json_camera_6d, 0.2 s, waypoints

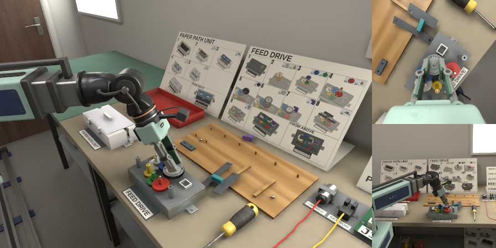R -33 100 684, 43 83 35, -27 49 -83, 20. Base. Camera 512, -4 -87 -50
{"arm": {"position": [-0.033, 0.100, 0.684], "rotation": [0.861, -0.267, -0.433, -0.266, 0.490, -0.830], "gripper": 0.020}, "base": [0.000, 0.000, 0.000]}

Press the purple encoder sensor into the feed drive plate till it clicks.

{"arm": {"position": [-0.030, 0.078, 0.674], "rotation": [0.858, -0.249, -0.450, -0.282, 0.503, -0.817], "gripper": 0.020}, "base": [0.000, 0.000, 0.000]}
